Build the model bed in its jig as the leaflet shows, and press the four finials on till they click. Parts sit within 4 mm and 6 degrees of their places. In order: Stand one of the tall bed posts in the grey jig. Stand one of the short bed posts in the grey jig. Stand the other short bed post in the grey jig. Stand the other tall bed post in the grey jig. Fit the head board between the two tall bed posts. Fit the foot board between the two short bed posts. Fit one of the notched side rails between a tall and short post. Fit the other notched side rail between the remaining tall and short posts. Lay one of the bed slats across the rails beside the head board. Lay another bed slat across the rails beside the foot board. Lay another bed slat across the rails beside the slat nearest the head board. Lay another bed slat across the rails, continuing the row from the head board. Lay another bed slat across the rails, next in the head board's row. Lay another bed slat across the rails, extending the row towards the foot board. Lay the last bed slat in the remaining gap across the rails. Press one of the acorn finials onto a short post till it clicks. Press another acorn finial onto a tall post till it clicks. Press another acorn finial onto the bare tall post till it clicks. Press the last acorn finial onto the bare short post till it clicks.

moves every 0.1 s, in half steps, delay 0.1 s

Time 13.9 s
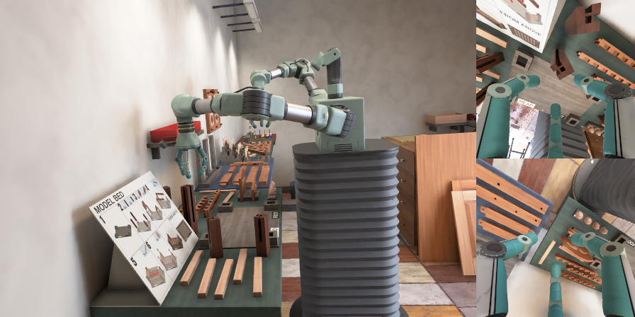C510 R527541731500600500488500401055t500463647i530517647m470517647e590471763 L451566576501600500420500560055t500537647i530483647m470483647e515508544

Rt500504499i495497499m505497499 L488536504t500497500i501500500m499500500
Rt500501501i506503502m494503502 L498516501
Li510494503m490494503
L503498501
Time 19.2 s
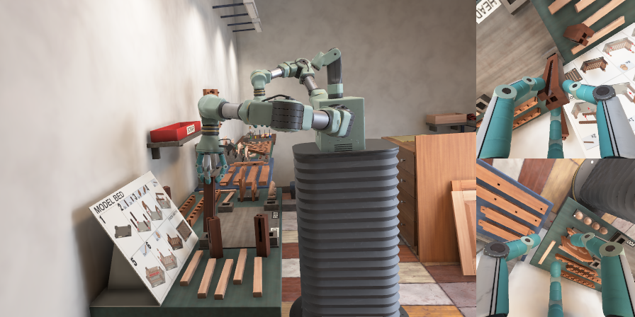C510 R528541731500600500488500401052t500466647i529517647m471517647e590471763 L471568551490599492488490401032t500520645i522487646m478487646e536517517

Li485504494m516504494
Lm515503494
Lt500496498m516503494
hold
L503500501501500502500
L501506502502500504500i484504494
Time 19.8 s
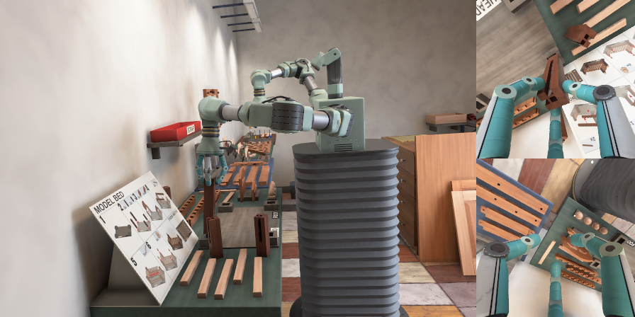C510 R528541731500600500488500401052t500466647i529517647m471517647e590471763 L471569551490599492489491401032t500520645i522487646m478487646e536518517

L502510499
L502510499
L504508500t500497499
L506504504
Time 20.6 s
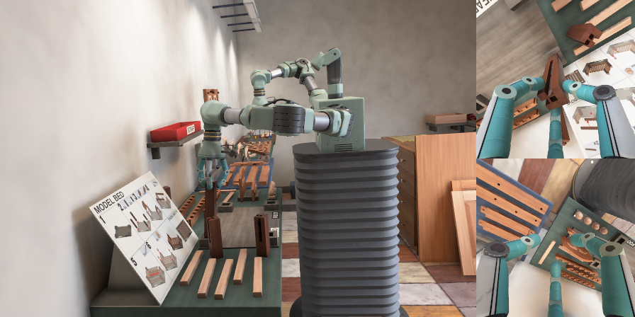C510 R528541731500600500488500401052t500466647i529517647m471517647e590471763 L472572552488599492489491401032t500520645i522487646m478487646e537520516

L503500501
L496502497503500496500
L493502495504500496500m516503494
L492502493506500495500t500497499
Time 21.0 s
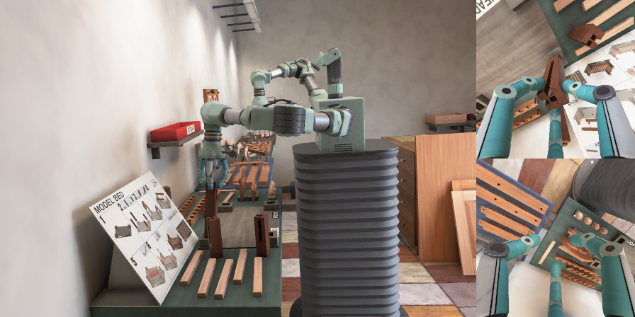C510 R528541731500600500488500401052t500466647i529517647m471517647e590471763 L472573552489599494489492401032t500520645i522487646m478487646e537520516

L492502493506500495500
L494502492504500494500
L492502493502500495500
L492502493503500496500
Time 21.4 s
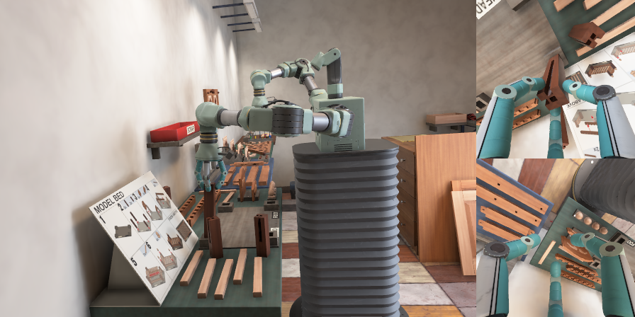C510 R528541731500600500488500401052t500466647i529517647m471517647e590471763 L471574551493600497489496401032t500520645i522487646m478487646e536520517

L492502493504500496500
L492502493504500496500
L494502492504500496500
L495504494504500496500
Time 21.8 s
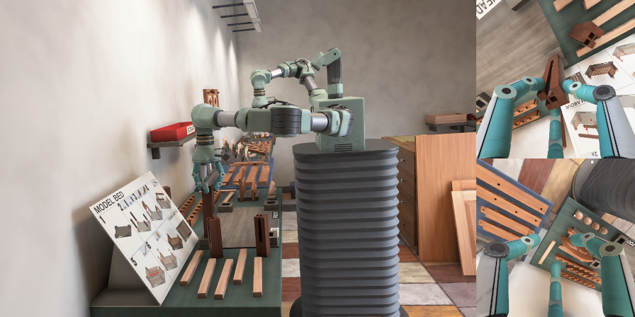C510 R528541731500600500488500401052t500466647i529517647m471517647e590471763 L469575549496600499489499401032t500520646i522487646m478487646e534521518

L495504494504500496500
L494506496
L496508496501500497500
L499510498
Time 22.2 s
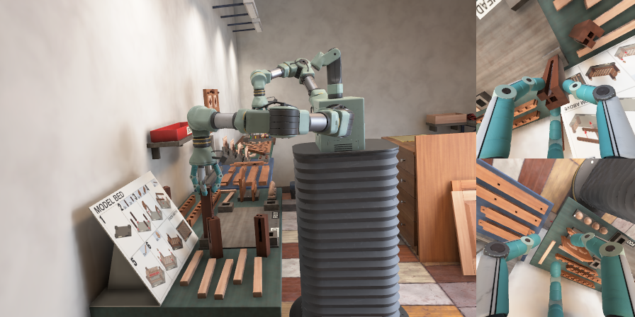C510 R528541731500600500488500401052t500466647i529517647m471517647e590471763 L467576548498600501489501401032t500520646i522487646m478487646e533521519

L502508499t500498499
L503508501
L503506501
L503504501
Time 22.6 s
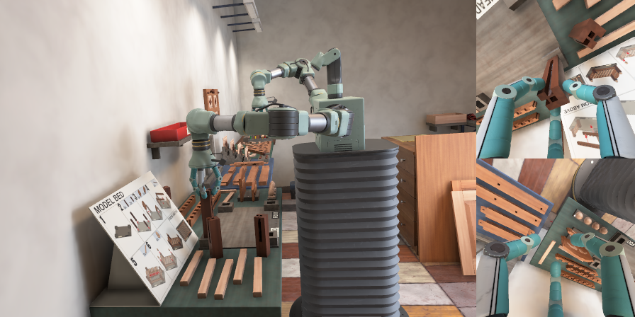C510 R528541731500600500488500401052t500466647i529517647m471517647e590471763 L467578548499600501489501401032t500521646i522487646m478487646e533522519

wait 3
Lt500499500i491502497m509502497
Lt500499500i499500500m501500500
Lt500501500i501499500m499499500
L502498499500502500500t500503500i502499500m498498500
Lt500504500i503498500m497498500
Lt500508500i504497500m496497500
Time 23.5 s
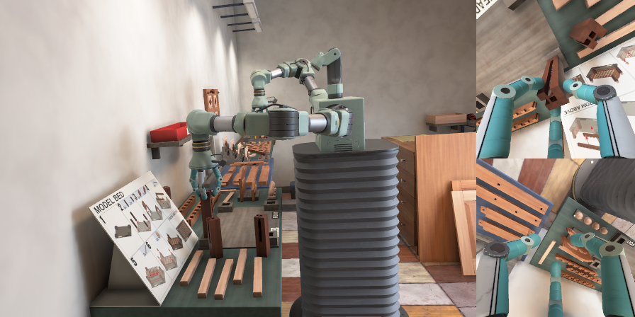C510 R528541731500600500488500401052t500466647i529517647m471517647e590471763 L467579548499600501489501401036t500522646i524486646m476486646e533523519

Lt500507500i504498500m496498500
Lt500506500i501499500m498499500
L503492501t500503501
L503470501500498500500t500502501
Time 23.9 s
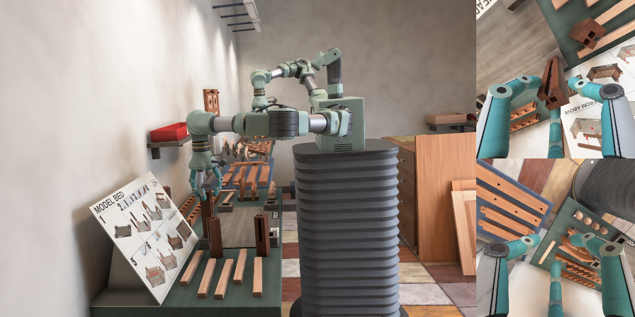C510 R528541731500600500488500401052t500466647i529517647m471517647e590471763 L467579548499600501488501401047t500530646i528484646m472484646e532523519

L504448498500494500500t500503500i502499500m499499500
L511438477500480500500
L517446449499464498500t500502500
L527482415499452498500i501500500
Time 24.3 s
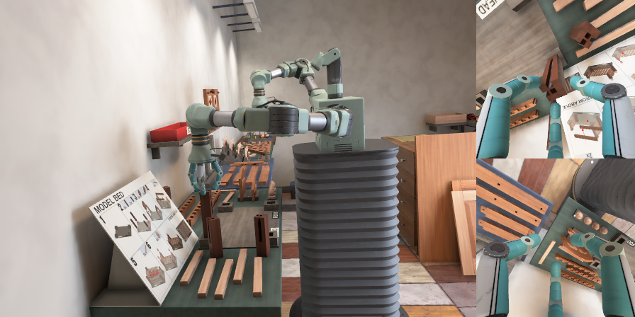C510 R528541731500600500488500401052t500466647i529517647m471517647e590471763 L467573547499600501492501400050t500533646i529483646m471483646e533520519

L533524395499450498500
L532562402497452499500
L523578424497456499500
L515576457497462499500
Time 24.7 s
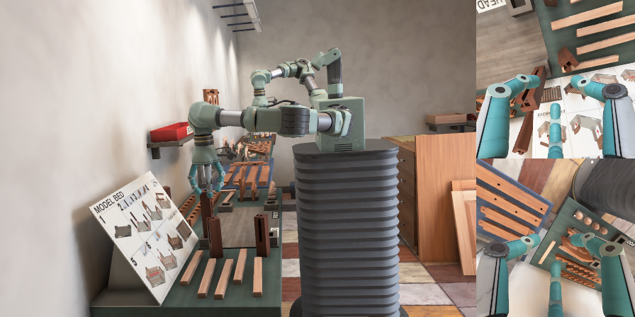C510 R528541731500600500488500401052t500466647i529517647m471517647e590471763 L472574531500600501521501402052t500534647i530483646m471483646e541522513

L508564480500472500500
L504540496498484501500
hold
hold
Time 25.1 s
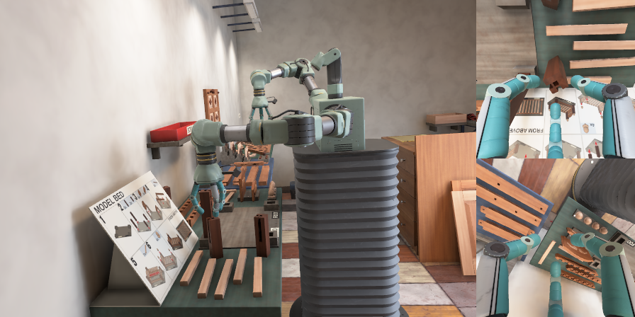C510 R527541731500600500488500401052t500466647i529517647m471517647e590471763 L474587525500600500540500408052t500534647i530483646m471483646e543527511

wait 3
L501496502
hold
L502496504
hold
hold
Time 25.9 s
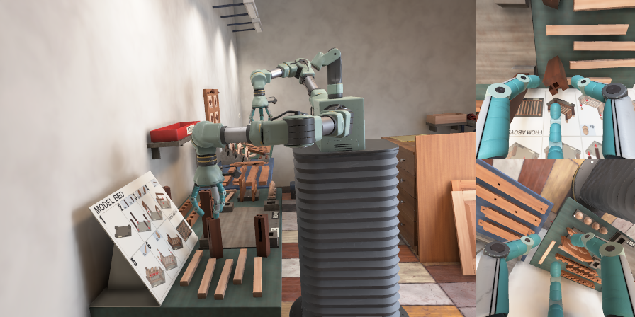C510 R528541731500600500488500401052t500466647i529517647m471517647e590471763 L474587525500600500540500408052t500534647i530483646m471483646e543528511

hold
L501508502
L500522500502500499500
L500532500
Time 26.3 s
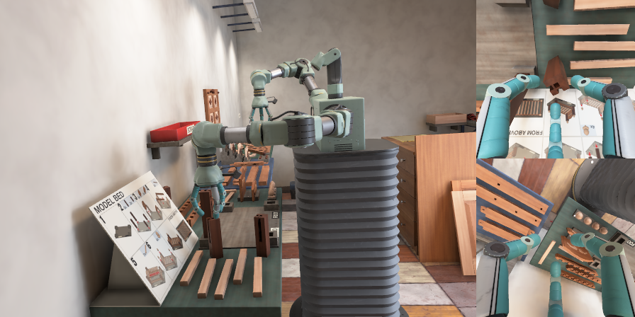C510 R528541731500600500488500401052t500466647i529517647m471517647e590471763 L473588525500600500540500408052t500534647i530483646m471483646e543528511

L503532501t500496500i497502500m503502500
L503526501t500495500i496502500m504503500
L503520501t500495500i496502500
L503510501t500495500i496502500m504502500
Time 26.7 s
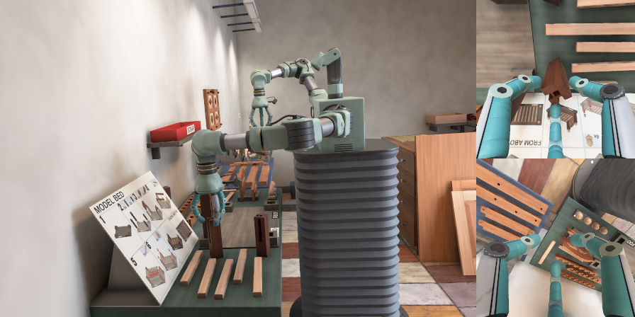C510 R528541731500600500488500401052t500466647i529517647m471517647e590471763 L473594525501600500540500408045t500530647i527484646m474485646e542530511

Lt500495500i496502500m504502500
Lt500495500i496502500m504502500
Lt500495500i501500500m504502500
Lt500498499i496502499m503502499
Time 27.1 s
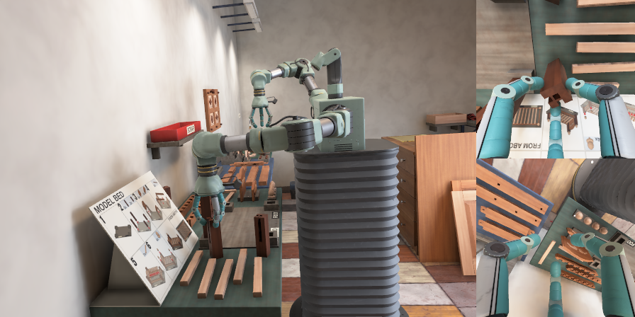C510 R528541731500600500488500401052t500466647i529517647m471517647e590471763 L473595525500600500540500408038t500525647i524486647m477486647e542531511

Lt500494497i490506496m509505496
Lt500493496i486508494m511506494
L503492501500502500500t500494498i489506496m509504496
L503474501499512503500t500495498i490504496
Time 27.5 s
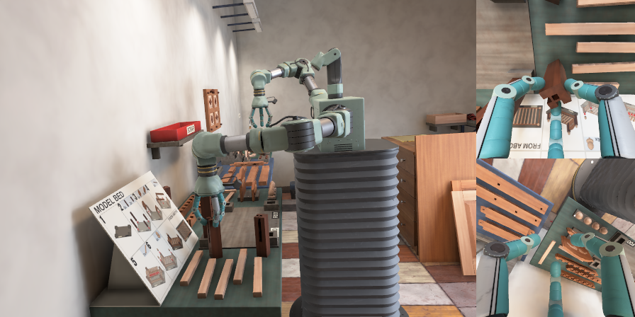C510 R528541731500600500488500401052t500466647i529517647m471517647e590471763 L473595525500600500540500408034t500523646i523487646m478488646e542531511

L507454501499526503500
L521444498501544502500m509503497
L541446498501558502500
L564460499501568502500t500494498i489505496m510504497
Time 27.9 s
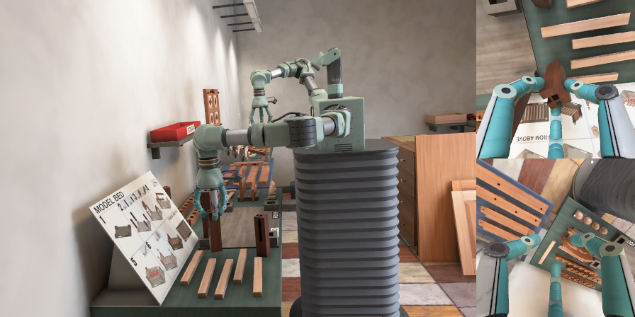C510 R528541731500600500488500401052t500466647i529517647m471517647e590471763 L475588525499600500523501403034t500523646i523487646m478488646e544529510

L577474507501574502500t500493497i487505495m512504495
L574484519501576502500t500492497i486506495m514505495
L562488534502576504500i486506494
L542490553502576504500
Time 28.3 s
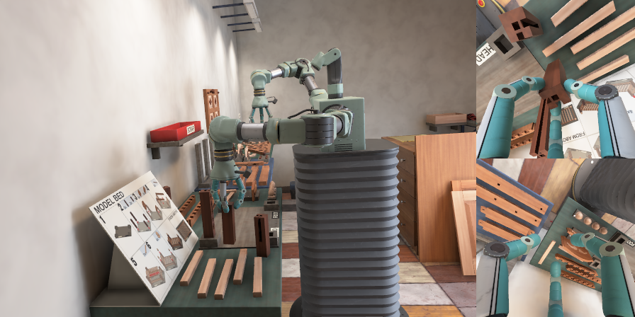C510 R528540731500600500488500401052t500466647i529517647m471517647e590471763 L487584527498600501478501402033t500523645i523487646m478488646e554527504

L525490568502578504500
L509490585501578502500
L499492597501578502500e455482522
L493492604500576504500e446484527
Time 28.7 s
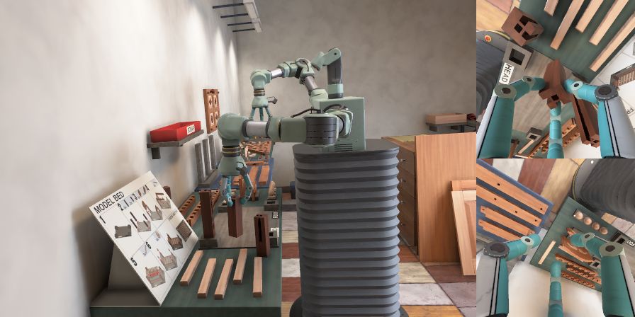C510 R528541731500600500488500401052t500466647i529517647m471517647e590471763 L491583539497600503436500423033t500523645i523487646m478488646e556527504

L490492605500576504500e442482531
L491492607500576504500
L490494605500576504500
L490494605501576506500
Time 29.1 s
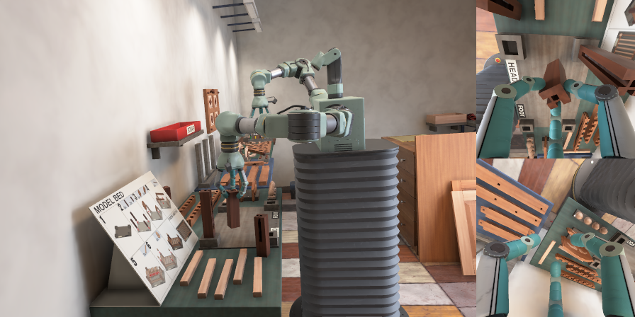C510 R528540731500600500488500401052t500466647i529517647m471517647e590471763 L489582557496600504408498461033t500523645i523487646m478488646e546524509

L490494605501576506500i485505494m514504494
L490492605501576506500
L491492605499576507500
L491492605499576507500
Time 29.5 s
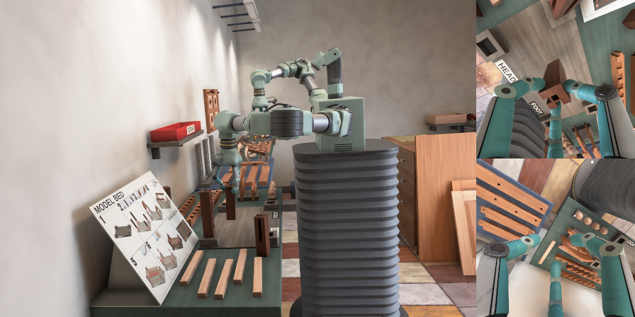C510 R528541731500600500488500401052t500466647i529517647m471517647e590471763 L487582576495600506400495507033t500522645i523487646m478487646e535522517

L491492603499576507500
L489492604499576507500
L489494604499576507500
L489494604497576508500e441480580
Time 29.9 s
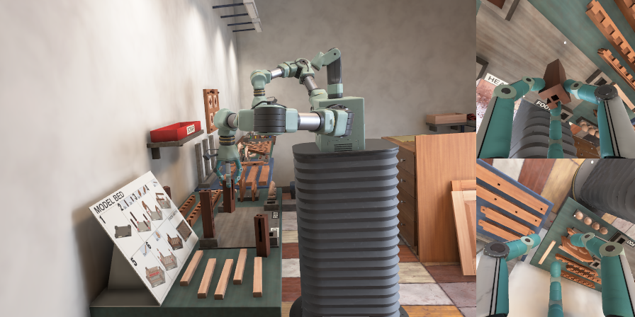C510 R528541731500600500488500401052t500466647i529517647m471517647e590471763 L485581595494600507415491552033t500522645i523487646m478487646e524520528

L491494603498576510500
L489492604498576510500t500494498m515504494
L491492605498576510500
L491492603497576508500
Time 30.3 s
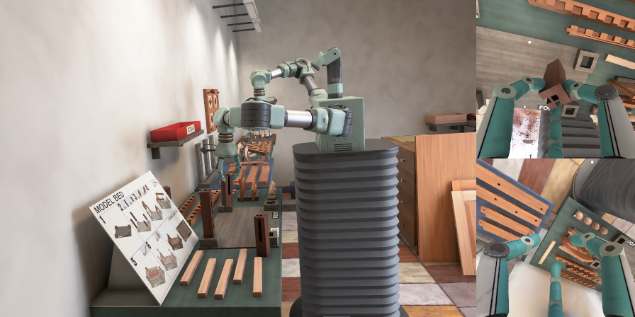C510 R528541731500600500488500401052t500466647i529517647m471517647e590471763 L482580613493599508448489585033t500522645i523487646m478487646e515517541

L490494601498576510500
L490496592497570508500
L492502580497564508500
L496514551499548507500
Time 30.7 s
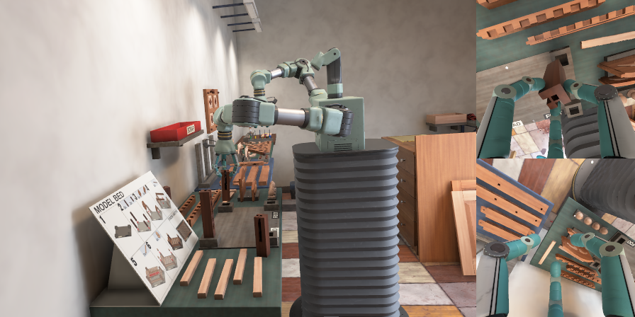C510 R528541731500600500488500401052t500466647i529517647m471517647e590471763 L480580631492599510491490599033t500522646i523487646m478487646e508514557

L499526525500534504500
L501522506500518504500
L502510499
L504500498501502502500
